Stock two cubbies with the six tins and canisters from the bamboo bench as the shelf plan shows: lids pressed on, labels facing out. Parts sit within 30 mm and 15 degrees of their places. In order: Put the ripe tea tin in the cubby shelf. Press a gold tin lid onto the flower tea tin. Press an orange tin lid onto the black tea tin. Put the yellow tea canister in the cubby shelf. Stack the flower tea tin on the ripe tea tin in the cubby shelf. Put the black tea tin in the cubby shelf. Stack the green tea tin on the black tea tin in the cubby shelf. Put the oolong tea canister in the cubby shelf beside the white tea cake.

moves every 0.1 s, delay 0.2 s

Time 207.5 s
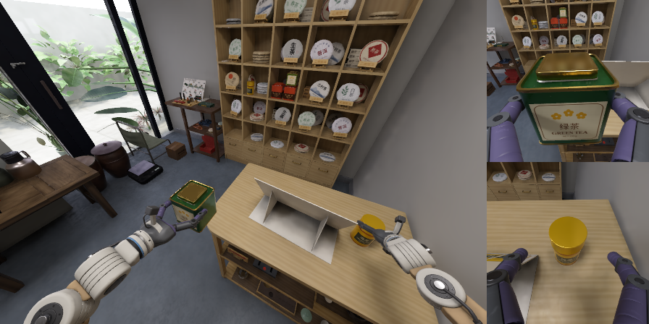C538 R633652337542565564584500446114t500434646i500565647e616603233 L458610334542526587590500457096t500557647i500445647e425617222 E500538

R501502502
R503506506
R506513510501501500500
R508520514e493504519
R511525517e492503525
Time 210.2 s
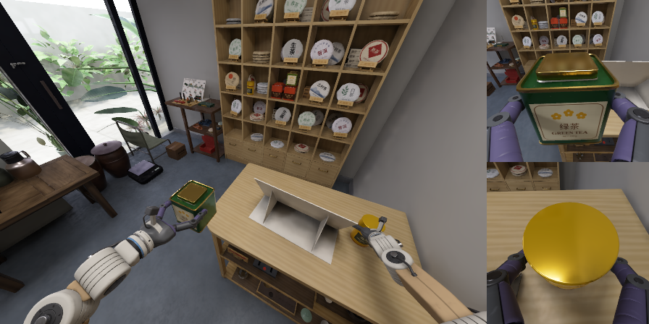C538 R643677353543564564583500444094t500443646i500553647e605606257 L458610334542526587590500457096t500557647i500445647e425617222 E500538

Rt500503500i500495500
Rt500503500i500495500
Rt500503500i500499500
Rt500505500i500490500
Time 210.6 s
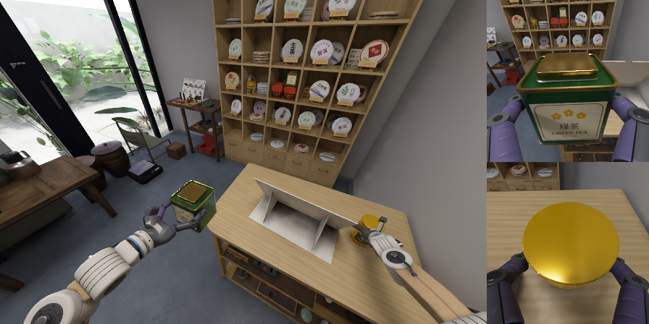C538 R643677353543564564583500444085t500447646i500549646e605606257 L458610334542526587590500457096t500557647i500445647e425617222 E500538

Rt500515500i500476498
Rt500524498i500461493
Rt500528497i500460491
R499495499t500531495i500457488
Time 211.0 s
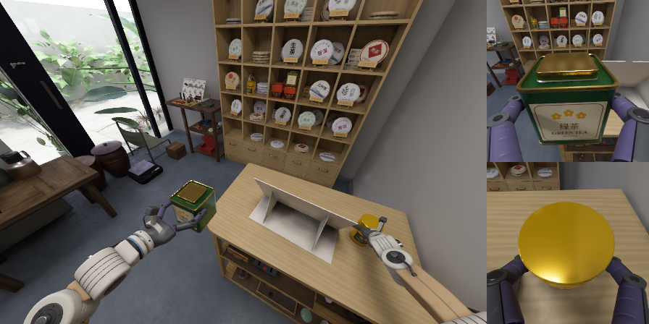C538 R643677353543564564583500444077t500450646i500544647e605606257 L458610334542526587590500457096t500557647i500445647e425617222 E500538

R499491499t500533495
R500483498
R499476498i500457488
R498465499e515495487
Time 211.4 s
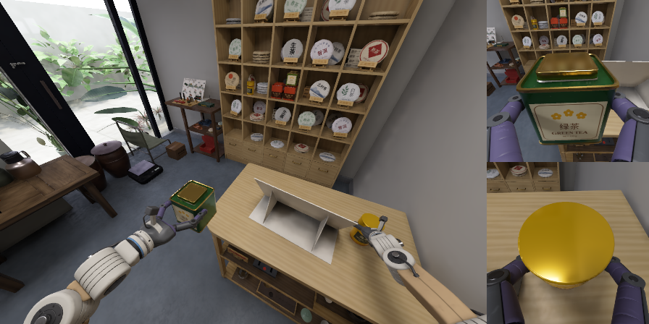C538 R643674352543564564583500444076t500451646i500544647e606606255 L458610334542526587590500457096t500557647i500445647e425617222 E500538

R494458501500499500500e516493487
R489454502500497500500e514493489
R484452504500496500500e512494492
R480451506500495500500e509495497
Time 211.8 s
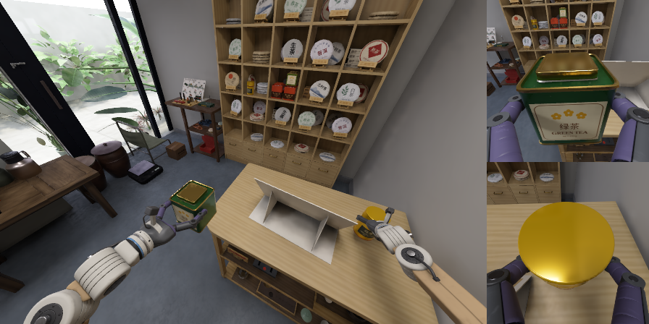C538 R640658353541564564584500446076t500451646i500544647e613603249 L457610334542526587590500457096t500557647i500445647e425617222 E500538

R476449507501494500500e504496501
R474449507501493500500e500498505
R472449508500493500500
R475453507500494500500
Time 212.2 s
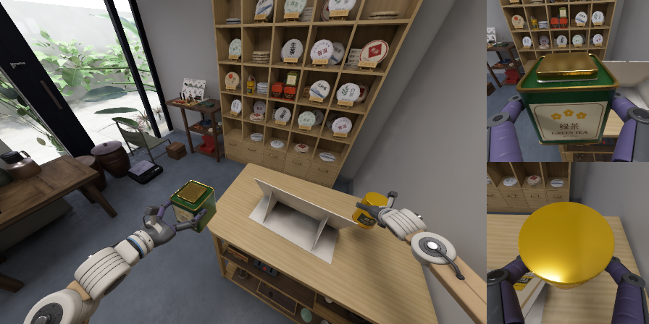C538 R630637356536564568589500453076t500451646i500544647e615602248 L457610334542526587590500457096t500557647i500445647e425617222 E500538

R477456507500494500500 Lt500467498i500544493
R480463506500495500500
R485473504500497500500
R491484501500498500500
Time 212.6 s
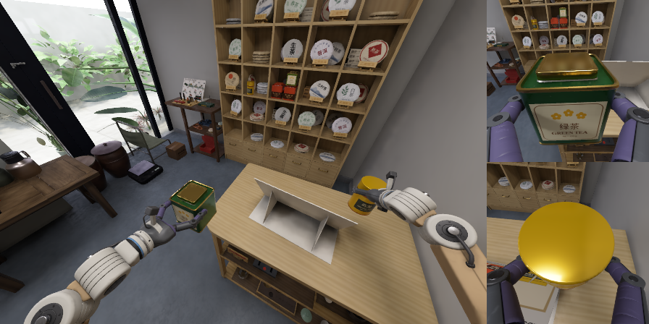C538 R621620359530564571592500461076t500451646i500544647e607605255 L458610334542526587590500457096t500557647i500444647e425617222 E500538

R496492500
hold
R499497499
Re503498501
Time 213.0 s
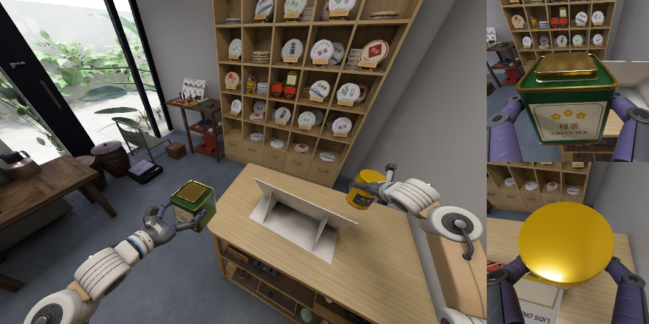C538 R619616360529564571593500463076t500451646i500544647e604606259 L458610334542526587590500457096t500557647i500444647e425617222 E500538

hold
hold
hold
B502503500
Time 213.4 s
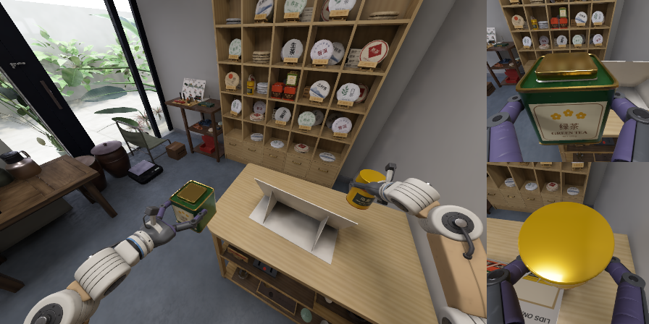C538 R619616360529564571593500463076t500451646i500544647e604605259 L458610334542526587590500457096t500557647i500444647e425617222 E500538

B505508500
B509515500
R497497500500500500500 B513521500
B517526500
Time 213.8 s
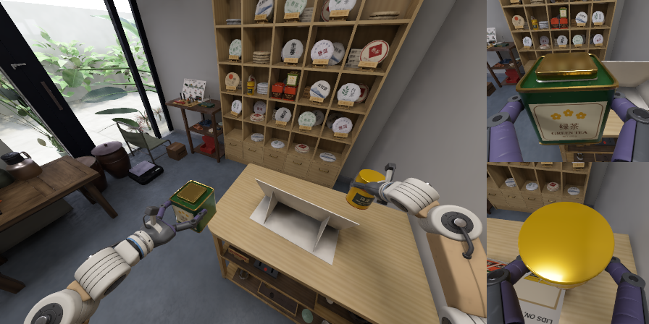C538 R618616360529564571593500463076t500451646i500544647e604605259 L457610334542526587590500457096t500557647i500444647e425617222 E500538

B520532500
B523537499
B526542499
B529547499
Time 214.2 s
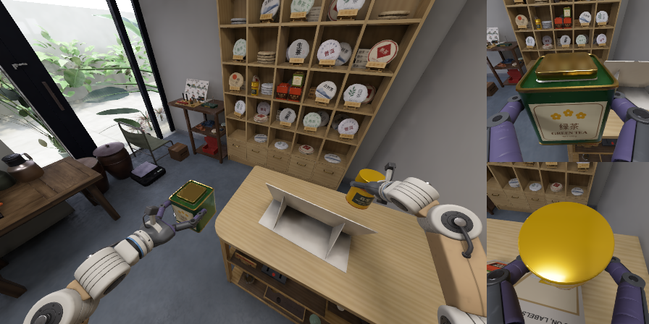C538 R618616360528564571593500463076t500451646i500544647e606605258 L457610334542526587590500457096t500557647i500444647e427617221 E500538

B531550500
B533554500
B535557499
B537559499
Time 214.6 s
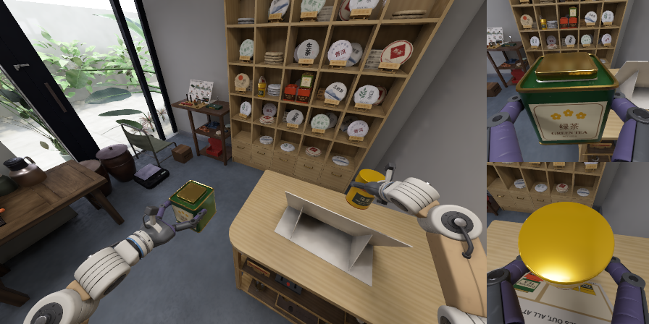C538 R618616360528564571593500463076t500451646i500544647e607605257 L457610334542526587590500457096t500557647i500444647e428617220 E500538

B537560499
B538562499
B538561499
B539562499
